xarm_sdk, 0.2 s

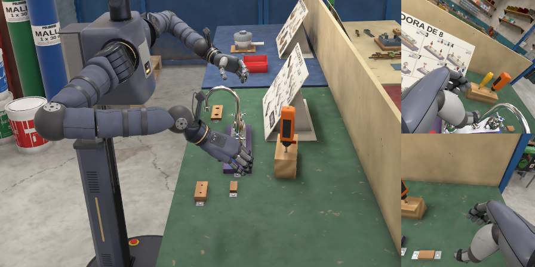R 434 -393 173, 15 47 -87, 95 -31 0, 68, tips 15 5 124, 21 88 126, 4 88 125, -13 89 122, -27 89 109. L 415 137 238, 14 -91 -40, -99 -16 0, 50, tips 15 -14 124, 21 -79 125, 3 -79 125, -13 -80 122, -27 -82 109. Base. Camera 500 -1588 838, -12 89 -43, 99 10 -6
right.set_servo_cartesian([433.8, -393.1, 172.5, 179.9, -29.9, 72.0])
right.set_gripper_position(604)
right.move_thumb(15.2, 5.0, 124.5)
right.move_index(20.8, 88.1, 125.6)
right.move_middle(4.3, 88.4, 125.4)
right.move_ring(-12.9, 88.6, 122.0)
right.move_little(-27.1, 89.4, 109.1)
left.set_servo_cartesian([414.9, 137.2, 238.1, -179.8, -66.5, -81.2])
left.set_gripper_position(440)
left.move_thumb(14.8, -14.2, 124.3)
left.move_index(21.0, -79.1, 125.4)
left.move_middle(3.4, -78.7, 124.8)
left.move_ring(-12.8, -79.6, 121.5)
left.move_little(-27.0, -82.1, 109.2)
base.move(0.0, 0.0, 0.0)

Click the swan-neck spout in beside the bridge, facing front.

right.set_servo_cartesian([434.1, -393.1, 172.4, 179.9, -30.0, 72.2])
right.set_gripper_position(608)
right.move_thumb(15.1, 5.1, 124.5)
right.move_index(20.8, 88.7, 125.6)
right.move_middle(3.8, 89.4, 125.3)
right.move_ring(-12.9, 88.4, 122.0)
right.move_little(-27.6, 90.6, 108.3)
left.set_servo_cartesian([414.3, 143.0, 240.6, -179.6, -65.1, -81.9])
left.set_gripper_position(443)
left.move_thumb(14.6, -14.3, 124.3)
left.move_index(21.1, -79.5, 125.5)
left.move_middle(3.4, -78.8, 124.7)
left.move_ring(-12.7, -79.9, 121.5)
left.move_little(-27.0, -82.3, 109.1)
